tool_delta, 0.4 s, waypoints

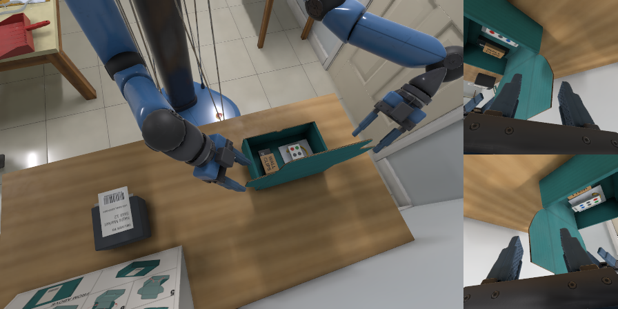R 53 528 148, 69 70 -16, 23 0 97, 57. L 390 528 248, -49 71 -51, 73 0 -69, 56. Base. Camera 699, 5 93 35, 100 -6 0

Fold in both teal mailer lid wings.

R501499539500500500500 L500500539 B500500500
